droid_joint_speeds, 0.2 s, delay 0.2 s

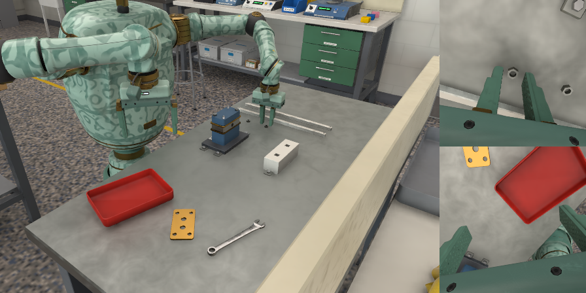R joints 125 52 -103 111 -109 111 -117, 455 -241 214, 1 0 -100, -67 -75 0, 110. L joints 103 59 -111 108 112 -86 -5, 462 307 24, -1 0 -100, -98 -19 1, 25. Torso joints 291. Base. Camera 1075 -732 629, -54 67 -51, 78 63 0

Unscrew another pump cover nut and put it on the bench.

[0.00, 0.00, 0.00, 0.00, 0.00, 0.00, 0.00, 0.00, 0.09, 0.07, 0.32, 0.09, 0.34, -0.48, -1.75, 0.77, 0.000, 0.000, 0.000, 0.00]
